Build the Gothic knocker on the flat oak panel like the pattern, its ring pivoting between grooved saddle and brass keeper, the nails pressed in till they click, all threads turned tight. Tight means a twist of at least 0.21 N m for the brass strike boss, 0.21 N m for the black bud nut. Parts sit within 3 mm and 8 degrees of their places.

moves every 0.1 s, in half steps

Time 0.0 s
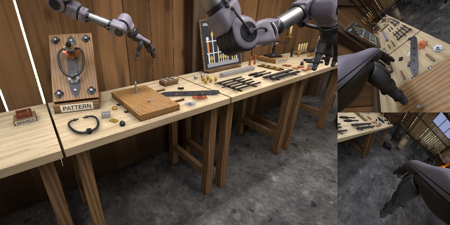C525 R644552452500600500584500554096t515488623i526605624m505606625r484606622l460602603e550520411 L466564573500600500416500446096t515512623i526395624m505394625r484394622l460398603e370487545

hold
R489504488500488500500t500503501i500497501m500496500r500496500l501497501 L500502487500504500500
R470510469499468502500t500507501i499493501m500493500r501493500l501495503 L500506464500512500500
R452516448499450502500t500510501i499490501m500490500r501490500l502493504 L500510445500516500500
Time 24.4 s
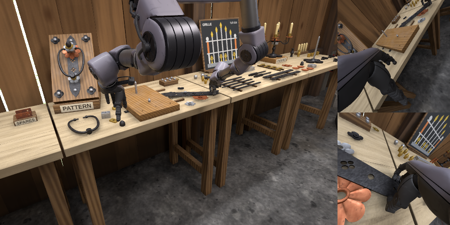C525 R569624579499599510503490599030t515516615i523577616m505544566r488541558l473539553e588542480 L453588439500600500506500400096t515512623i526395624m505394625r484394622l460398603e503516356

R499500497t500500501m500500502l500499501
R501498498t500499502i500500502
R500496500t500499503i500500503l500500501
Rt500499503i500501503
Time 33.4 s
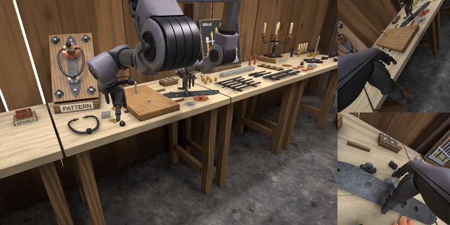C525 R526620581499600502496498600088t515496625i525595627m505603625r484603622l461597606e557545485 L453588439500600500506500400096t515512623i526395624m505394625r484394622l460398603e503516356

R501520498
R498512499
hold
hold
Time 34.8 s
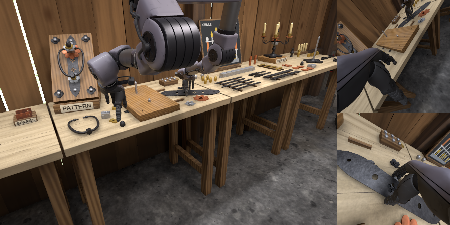C525 R526622580499600500496500600068t515513627i525594627m505597626r485596622l463591608e557545486 L453588439500600500506500400096t515512623i526395624m505394625r484394622l460398603e503516356

R502502492498500499500t501511499i499488501m500491500
R502502492498500499500t501515498i499487500m500490499r500498500l500502499
Ri499487500m500490500r500497500l500501500
Rt502516498i499487500m500491500r500497500
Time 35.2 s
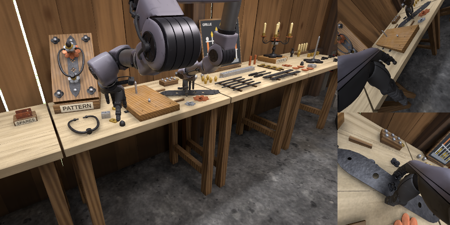C525 R526622579500600499496501600059t515516626i524589627m505592625r485594622l463590609e557545485 L453588439500600500506500400096t515512623i526395624m505394625r484394622l460398603e503516356

Rt501514497i499486498m500489499r501494500l500498501
Rt500484498i500503498m500499500r500498500l500499500
Rt500481498l500499500
Rt501481498i501505498l500502499
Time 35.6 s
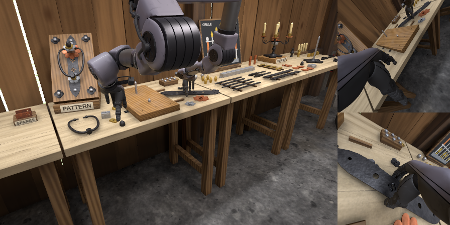C525 R527623579500600499496501600070t515506625i524590625m505591625r485590622l463589609e557545485 L453588439500600500506500400096t515512623i526395624m505394625r484394622l460398603e503516356

Rt500493499
Rt500502500i500501500l500501500
Rt500505501i500499501
R502498501
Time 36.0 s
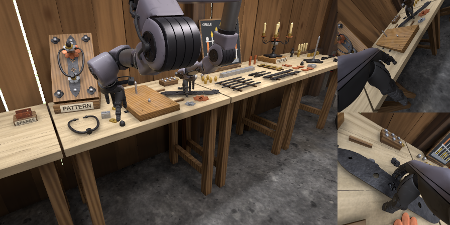C525 R527623579500600499496501600077t515501624i525592625m505592625r485591622l463591608e557545485 L453588439500600500506500400096t515512623i526395624m505394625r484394622l460398603e503516356

R507490504499500502500
R515486505502500505500
R529490505504500511500
R534500504504500511500t500503500i500498500m500498500r500498500l500498501
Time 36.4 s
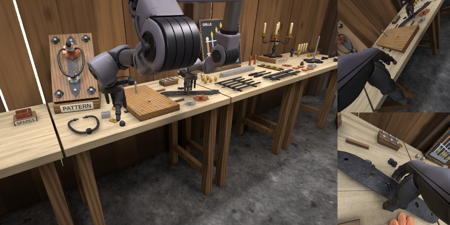C525 R529621580497600499496500600074t515502624i525591625m505591626r485591622l463591608e561546484 L453588439500600500506500400096t515512623i526395624m505394625r484394622l460398603e503516356

R526510502503500508500t500506500i500497500
R511512501t500501500i500499500m500499500r500499500l500499500
R503508499t499500500i500499500m500499500
Rt500499500l500501500
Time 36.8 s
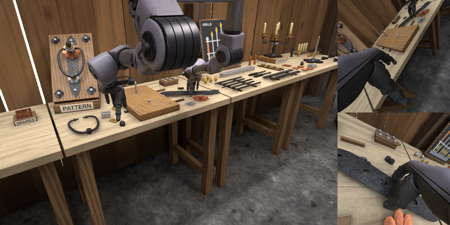C525 R533623580492600501496499600070t515505624i524589625m505590626r485589622l464587610e565546484 L453588439500600500506500400096t515512623i526395624m505394625r484394622l460398603e503516356

hold
hold
Rt500502500i500497500m500497500r500497500l500498500
R500498500t500504500i499495500m500495500r500495500l501495500
Rt500504500i500495500m500495500l501495500
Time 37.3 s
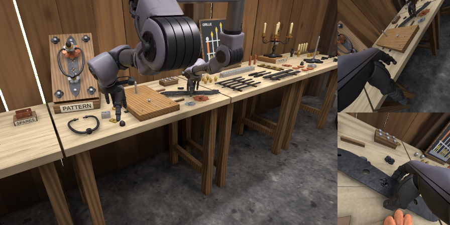C525 R533622580492600501496499600065t515506624i524586625m505587626r486587622l464586610e565546484 L453588439500600500506500400096t515512623i526395624m505394625r484394622l460398603e503516356

Rt500504500i500495500m500495500r500495500l501496500
Rt500504500i500495500m500495500r500495500l501495500
Rt500504500i500495500m500495500r500495500l501495500
Rt500504500i500501500m500500499r500495500l501496500
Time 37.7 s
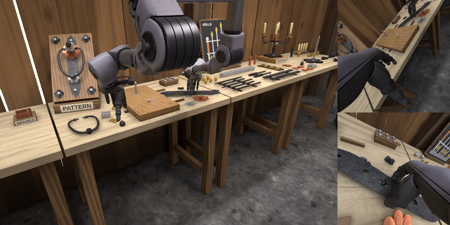C525 R533622580492600501496499600056t515511624i524581625m505582626r486582622l465579609e565546484 L453588439500600500506500400096t515512623i526395624m505394625r484394622l460398603e503516356

Ri500498500m500499500r500499500l501497500
Rt501517498i499491499m500495499r500498500
Rt502529494i499484498m500491498r500496499
Rt502534492i499482497m500490498r500495499
Rt502535492i498480497m500488498
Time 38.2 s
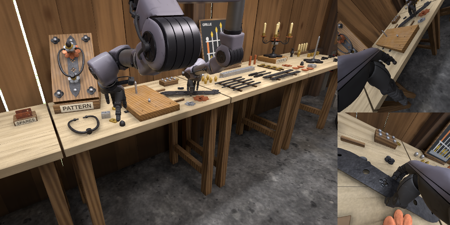C525 R533622580492600501496499600053t515514624i524581625m505581625r486581622l466577609e565546484 L453588439500600500506500400096t515512623i526395624m505394625r484394622l460398603e503516356

Rl501497500
hold
Rt503535491
hold
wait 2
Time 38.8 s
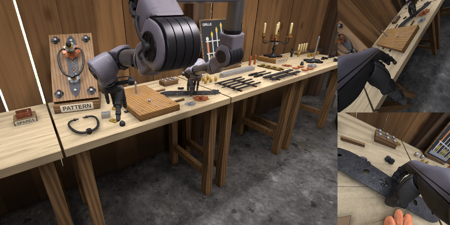C525 R533622580492600501496499600052t515513624i523580625m505580626r486581621l466574609e565546484 L453588439500600500506500400096t515512623i526395624m505394625r484394622l460398603e503516356

R499496502
R499490502
R500482500
R499474502
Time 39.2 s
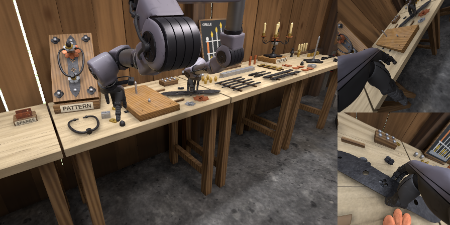C525 R533621579492600500496499600052t515513624i523580626m505580626r486581621l466574609e565546483 L453588439500600500506500400096t515512623i526395624m505394625r484394622l460398603e503516356

R500470504m500488497l500498500
R500464504
R502466501
Rl500501500
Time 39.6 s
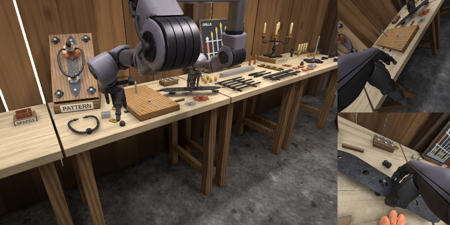C525 R533615580492600501496499600052t515513624i523580626m505580626r486581621l467572609e567546482 L453588439500600500506500400096t515512623i526395624m505394625r484394622l460398603e503516356

R499492502
hold
hold
hold
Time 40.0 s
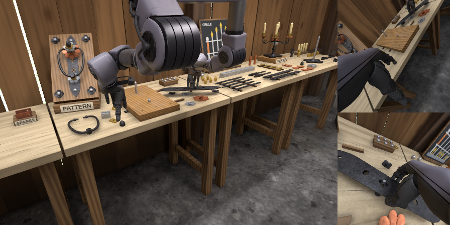C525 R533615580492600501496499600052t515513624i523580626m505580626r486581621l466573609e567546482 L453588439500600500506500400096t515512623i526395624m505394625r484394622l460398603e503516356

hold
R500496504
hold
hold
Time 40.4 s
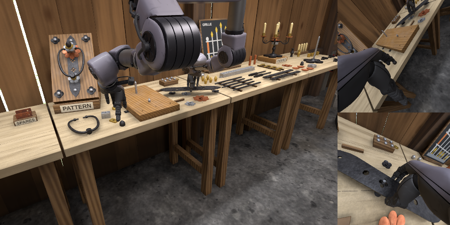C525 R533615580492600501496499600052t515513624i523580626m505580626r486581621l466573609e567546482 L453588439500600500506500400096t515512623i526395624m505394625r484394622l460398603e503516356

hold
R499474502
R499452502
R501446503
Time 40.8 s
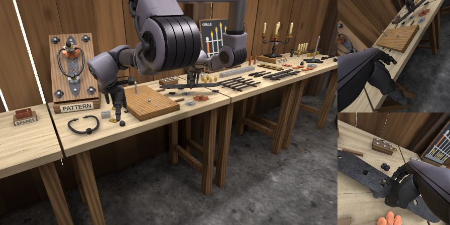C525 R533609580492600501496499600052t515513624i523580626m505580626r486581621l466573609e567546481 L453588439500600500506500400096t515512623i526395624m505394625r484394622l460398603e503516356

R502454501
R502472501
hold
hold
hold
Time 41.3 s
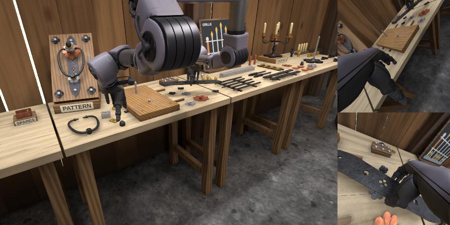C525 R533605580492600501496499600052t515513624i523580626m505580626r486581621l466573609e569546480 L453588439500600500506500400096t515512623i526395624m505394625r484394622l460398603e503516356

B502502500
Rt504535491l500499500 B507509500
B515520500
B523530500
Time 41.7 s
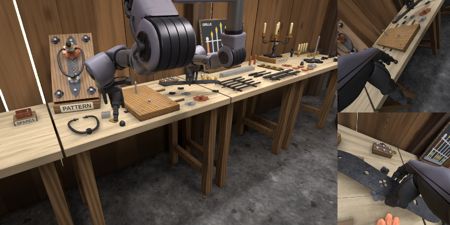C525 R529605581492600501496499600052t515513625i523580626m505580626r486581621l467573609e564546481 L449588439500600500506500400096t515512623i526395624m505394625r484394622l460398603e498516357

B530538500
B535544500
Rl500501500 B538548500
R497496501 B540550500
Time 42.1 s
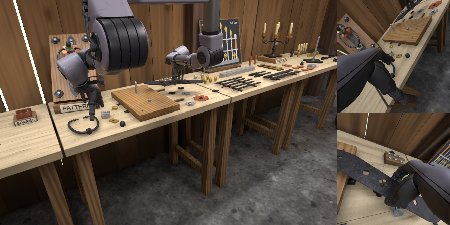C525 R506605583492600501496499600052t515513625i523580626m505580626r486581621l467573609e541546484 L426588442500600500506500400096t515512623i526395624m505394625r484394622l460398603e475516359

B540550499
B537546499
B532541500
B528535500
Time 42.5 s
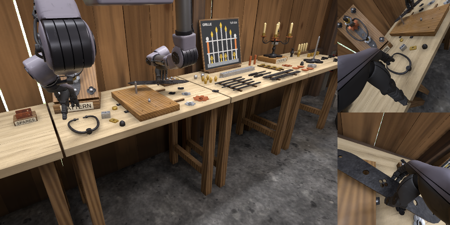C525 R482605586492600501496499600052t515513625i523580626m505580626r486581621l466573609e515546486 L402588444500600500506500400096t515512623i526395624m505394625r484394622l460398603e449516362

B521526500
B514517500
hold
hold
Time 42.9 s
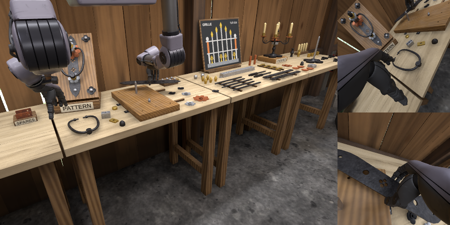C525 R469605587492600501496499600052t515513625i524580626m505580626r486581621l466573609e505546488 L389588446500600500506500400096t515512623i526395624m505394625r484394622l460398603e439516363

hold
hold
hold
hold
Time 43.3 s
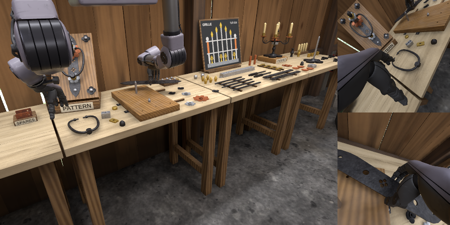C525 R470605587492600501496499600052t515513625i523580626m505580626r486581621l466573609e505546488 L390588446500600500506500400096t515512623i526395624m505394625r484394622l460398603e439516363

hold
R500478500500498500500
R500460500500496500500
R499446497500490500500
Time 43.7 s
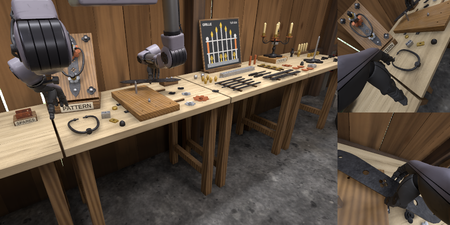C525 R470601587492600501495499600052t515513625i523580626m505580626r486581621l466573609e506546487 L390588446500600500506500400096t515512623i526395624m505394625r484394622l460398603e439516363

R497440492500484500500
R496444487500478500500
R496454485498476499500
R496460485498472499500
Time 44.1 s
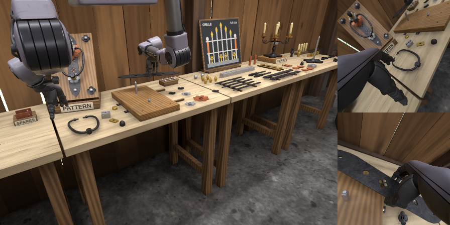C525 R469591584492600499480499598052t516513625i524580626m505580626r486581621l466573609e511545486 L390588446500600500506500400096t515512623i526395624m505394625r484394622l460398603e439516363

R495464484500470500500
R496472482500468500500
R496478482497470501500
R496480482497468501500
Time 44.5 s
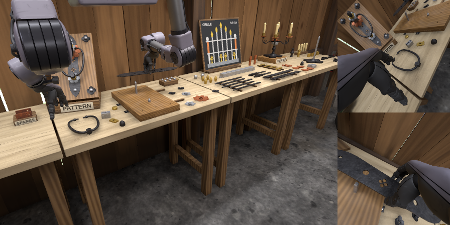C525 R468585580493600497458500591052t516513625i523580626m505580626r486581621l466573609e517544487 L390588446500600500506500400096t515512623i526395624m505394625r484394622l460398603e439516363

R496482482500470500500
R496486482500470500500
R496488482498468499500
R495488484497468501500
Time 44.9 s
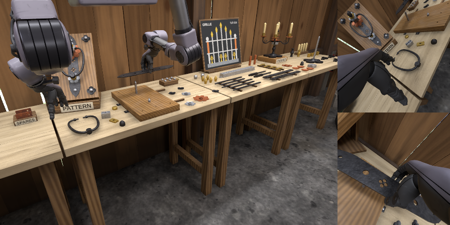C525 R467584576494600496441500581052t516513625i524580626m505580626r486581621l466573609e522543488 L390588446500600500506500400096t515512623i526395624m505394625r484394622l460398603e439516363

R495488484499470502500
R496492482500470500500
R494492481500470500500
R495494484500470500500
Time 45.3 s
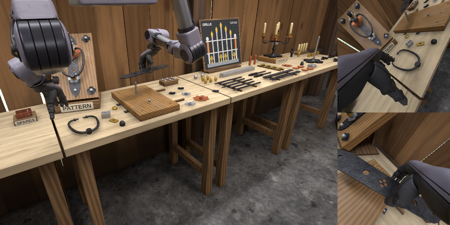C525 R466582572495600494422500563052t516513625i524580626m505580626r486581621l466573609e526542490 L390588446500600500506500400096t515512623i526395624m505394625r484394622l460398603e439516363

R496494482498468499500t502535491r500496500l500499500
R496494482498468499500
R495496484500470500500
R495496484500470500500
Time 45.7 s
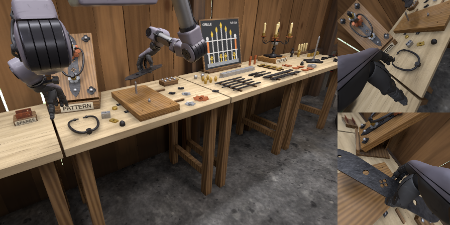C525 R465582567498600493410501543052t515513624i523580626m505580626r486581622l467573609e528540493 L390588446500600500506500400096t515512623i526395624m505394625r484394622l460398603e439516363

R494498481498470499500
R494498481498470499500
R494500481499470502500
R496500482500470500500
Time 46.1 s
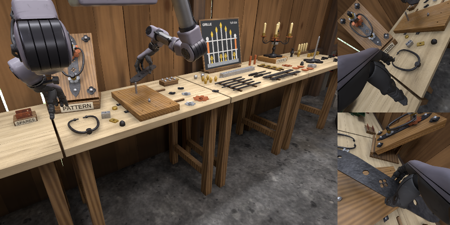C525 R464583563500600492402501521052t515513624i523580626m505580626r486581622l467573609e528540495 L390588446500600500506500400096t515512623i526395624m505394625r484394622l460398603e439516363

R496500482498470499500
R493500483498468499500
R493502483500468500500
R494502481500470500500
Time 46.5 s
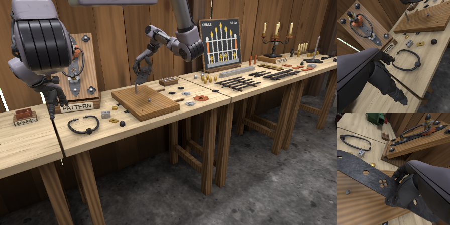C525 R463584559502600492400502498052t515513624i523580626m505580626r486581622l467573609e525541496 L390588446500600500506500400096t515512623i526395624m505394625r484394622l460398603e439516363

R496502480500470500500
R496502482500470500500
R494506481499470497500
R494506481499470497500
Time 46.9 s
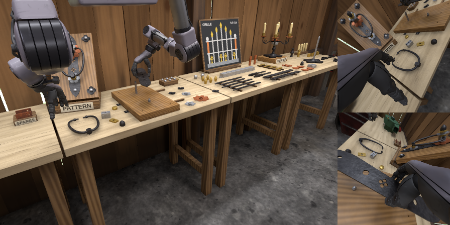C525 R462586555504600493403502476052t515513624i523580626m505580626r486581622l467573609e520542497 L390588446500600500506500400096t515512623i526395624m505394625r484394622l460398603e439516363

R494506481500468500500
R496508482500470500500
R496510482500472500500
R494510486500476500500
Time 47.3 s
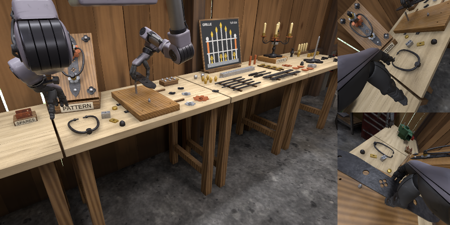C525 R461589551506600494411502454052t515513624i523580626m505580626r486581622l467573609e514544496 L390588446500600500506500400096t515512623i526395624m505394625r484394622l460398603e439516363

R496510489500480500500
R498518495
R499522497501496498500
R500512500
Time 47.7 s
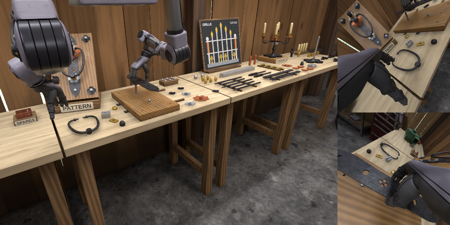C525 R460593549507600495416503446052t514513624i523580626m505580626r486581622l467573609e510544495 L390588446500600500506500400096t515512623i526395624m505394625r484394622l460398603e439516363

R499500502
hold
hold
hold
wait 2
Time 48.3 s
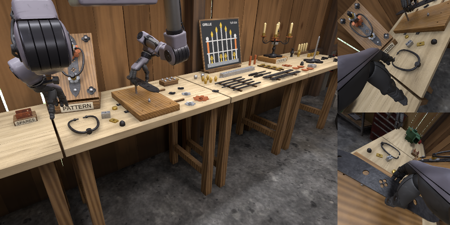C525 R460594549507600495416503446052t514513624i523580626m505581626r486581622l467573609e509544495 L390588446500600500506500400096t515512623i526395624m505394625r484394622l460398603e439516363

R502494501t505535491i499481496r499495500l500501500
hold
hold
hold
